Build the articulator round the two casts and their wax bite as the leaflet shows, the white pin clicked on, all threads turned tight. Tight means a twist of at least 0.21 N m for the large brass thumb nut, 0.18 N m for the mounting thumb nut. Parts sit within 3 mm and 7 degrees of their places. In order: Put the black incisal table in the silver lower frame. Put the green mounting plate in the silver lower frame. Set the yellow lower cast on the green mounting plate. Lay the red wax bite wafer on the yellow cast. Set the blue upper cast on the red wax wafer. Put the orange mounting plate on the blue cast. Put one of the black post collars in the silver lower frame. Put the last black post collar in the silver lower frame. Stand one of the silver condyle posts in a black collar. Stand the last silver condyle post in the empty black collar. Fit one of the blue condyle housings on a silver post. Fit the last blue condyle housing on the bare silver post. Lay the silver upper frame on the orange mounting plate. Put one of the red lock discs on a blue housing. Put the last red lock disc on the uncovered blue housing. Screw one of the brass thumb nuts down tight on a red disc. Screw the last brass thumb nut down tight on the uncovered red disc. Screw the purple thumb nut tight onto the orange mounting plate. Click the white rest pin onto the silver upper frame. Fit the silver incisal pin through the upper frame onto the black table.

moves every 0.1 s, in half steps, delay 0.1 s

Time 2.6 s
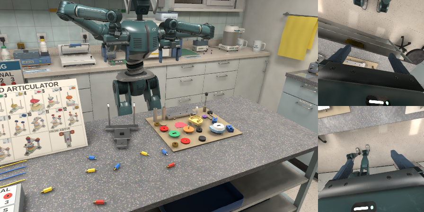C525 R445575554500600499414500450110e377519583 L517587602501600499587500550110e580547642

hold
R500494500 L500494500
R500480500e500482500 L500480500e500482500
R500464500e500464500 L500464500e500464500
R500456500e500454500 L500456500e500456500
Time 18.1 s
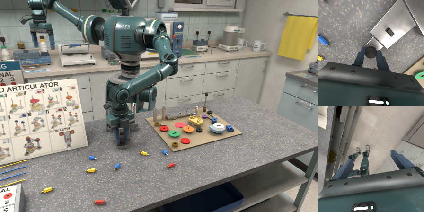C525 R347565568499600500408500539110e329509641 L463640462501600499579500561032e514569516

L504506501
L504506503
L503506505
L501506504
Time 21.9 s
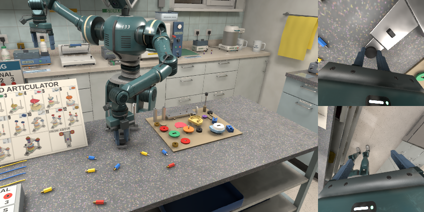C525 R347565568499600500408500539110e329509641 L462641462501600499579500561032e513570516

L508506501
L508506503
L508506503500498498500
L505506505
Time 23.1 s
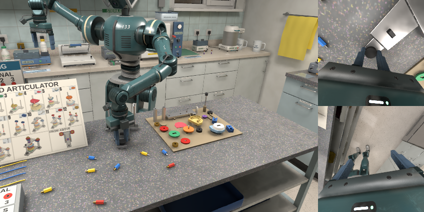C525 R347565568499600500408500539110e329509641 L462641462501600499579499561032e512570516

hold
L507506497
L506508499
L504510501
hold
hold
L500502498500500500500
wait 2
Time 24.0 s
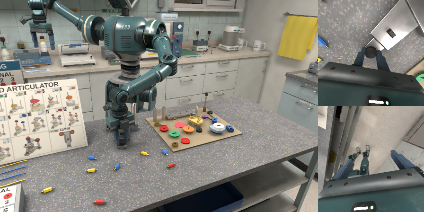C525 R347565568499600500408500539110e329509641 L462641462501600499579500561032e513570516

hold
L500500500
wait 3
L500500500500500500513
hold
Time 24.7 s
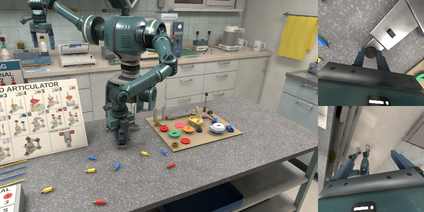C525 R347565568499600500408500539110e329509641 L462641462501600499579500561032e513570516

hold
hold
hold
hold
L504472501
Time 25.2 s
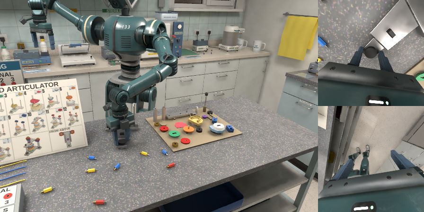C525 R347565568499600500408499539110e329509641 L462641462501600499579500561045e513570516

L510446504500498498500
L521438507500490500500
L538450514500482500522
L565464524500472500500
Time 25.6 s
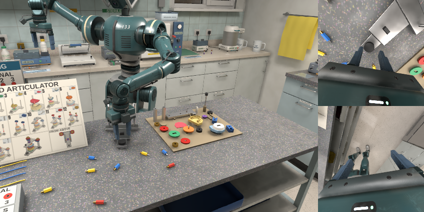C525 R347565568499600500408500539110e329509641 L464633463501600499577500564045e517566516

L590478534500462500500
L607488539500454500500
L615490542500450500500
L619490545502448500500
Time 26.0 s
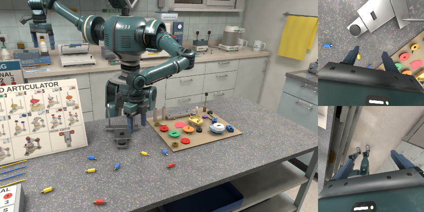C525 R347565568499600500408500539110e329509641 L482627469501600499558500581067e536563522

L617488545502450500500
L609490541500454500500
L598494536500456500500
L580506531500464500500
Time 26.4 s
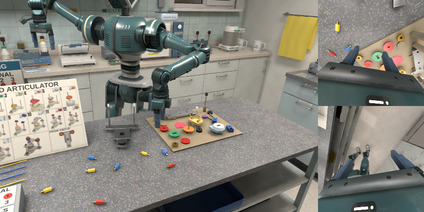C525 R347565568499600500408500539110e329509641 L506625478501600499525500597067e555558535

L561522524500474500500
L538542514500484500500
L521556507500492500500
L510552504
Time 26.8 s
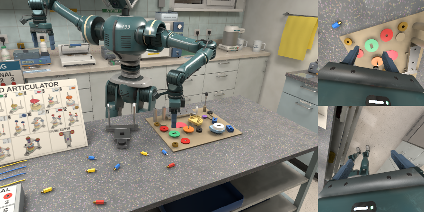C525 R347565568499600500408500539110e329509641 L520630483501600499504501600067e562556543

L502538500
L500520500500500500500
hold
hold
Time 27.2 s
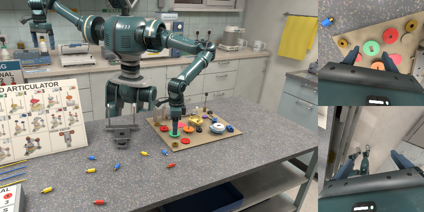C525 R347565568499600500408500539110e329509641 L521638484501600500503500600067e561558543

hold
hold
L500522500500498502500
L500540502502498502500
L500532502
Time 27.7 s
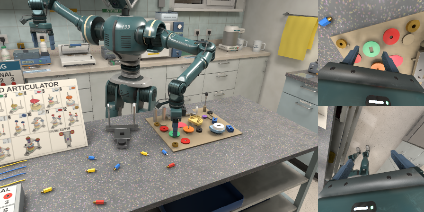C525 R347565568499600500408500539110e329509641 L521642484500600500502500600067e561559542

hold
L500500500
hold
L500500500500500500460
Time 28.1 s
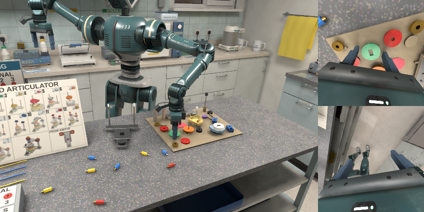C525 R347565568499600500408500539110e329509641 L521644484500600500502500600067e560560542

L500500500500500500460
L500500500500500500460
L500500500500500500460
L500500500500500500490
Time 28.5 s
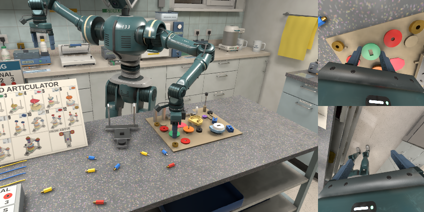C525 R347565568499600500408500539110e329509641 L521644484500600500502500600051e560560542

L500500500500500500490
L500500500500500500490
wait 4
L496468499
L490438498
L474430498500504500500
L452444497500508500500
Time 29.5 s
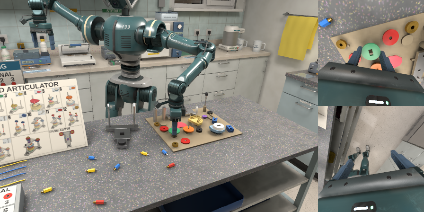C525 R347565568499600500408499539110e329509641 L520637484500600500502500600051e561558542

L422462492500512500500
L398474490500514500500e455508450
L382478490500516500500
L376478491500518500500
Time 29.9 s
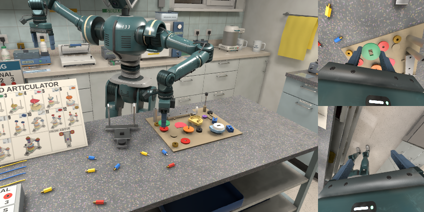C525 R347565568499600500408499539110e329509641 L502627482500600500512500599051e553559533

L376482491500518500500
L378482489500518502500
L388482491500516502500
L402488493500514500500
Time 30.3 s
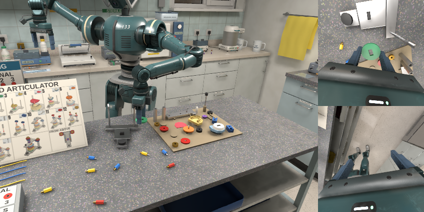C525 R347565568499600500408499539110e329509641 L479624481500600500523500597051e541562524

L424504494500512500500
L444524495500510500500
L468546497
L484560500
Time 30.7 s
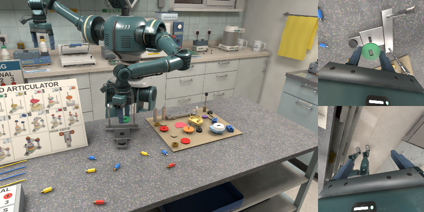C525 R347565568499600500408499539110e329509641 L462624480500600500532500595051e527564518

L496556499
L500540500
L502520500
hold
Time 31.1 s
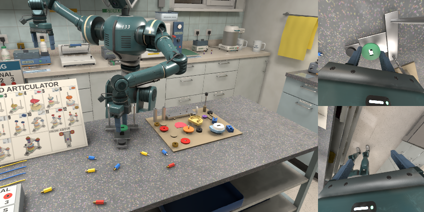C525 R347565568499600500408499539110e329509641 L460635479500600500532500595051e524569518

hold
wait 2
L498502500
L498506500
L498510500
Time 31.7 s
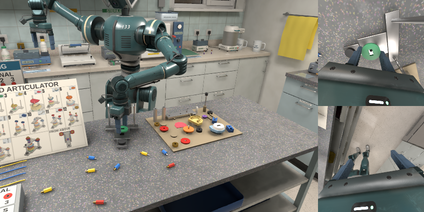C525 R347565568499600500408500539110e329509641 L460636479500600500532500595051e524569518

L498510500
L498510500
L500510500
L500510500
